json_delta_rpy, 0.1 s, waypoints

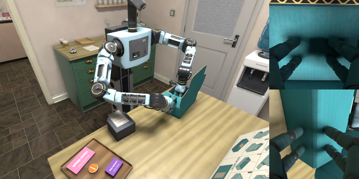R 475 -105 79, -4 79 -62, -3 61 79, 33, tips 18 -25 131, 19 25 131, -19 29 131, -19 -25 131. L 446 59 18, 0 0 -100, -6 100 0, 44, tips 19 30 131, 19 -30 131, -19 -30 131, -19 30 131. Base. Camera 812 -763 663, -58 60 -55, 72 70 -1

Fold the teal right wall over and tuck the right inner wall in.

{"right": {"position": {"x": 1.1, "y": 8.1, "z": -10.0}, "rotation": {"roll": -12.3, "pitch": -0.3, "yaw": 0.0}, "grip": 0.36, "thumb": {"thumb_x": 0.0, "thumb_y": -2.6, "thumb_z": 0.0}, "index": {"index_x": 0.0, "index_y": 4.1, "index_z": 0.1}, "middle": {"middle_x": 0.0, "middle_y": -1.0, "middle_z": 0.0}, "ring": {"ring_x": 0.0, "ring_y": -3.3, "ring_z": 0.0}}, "left": {"position": {"x": -0.8, "y": 0.3, "z": -9.0}, "rotation": {"roll": 0.1, "pitch": -0.2, "yaw": -0.2}, "grip": 0.44, "thumb": {"thumb_x": 0.5, "thumb_y": 0.8, "thumb_z": 0.1}, "index": {"index_x": 0.0, "index_y": -3.7, "index_z": 1.9}, "middle": {"middle_x": 0.0, "middle_y": -4.5, "middle_z": 0.8}, "ring": {"ring_x": 0.0, "ring_y": -1.6, "ring_z": -0.3}}, "base": {"forward": 0.3, "left": 0.8, "turn_left": 0.0}}
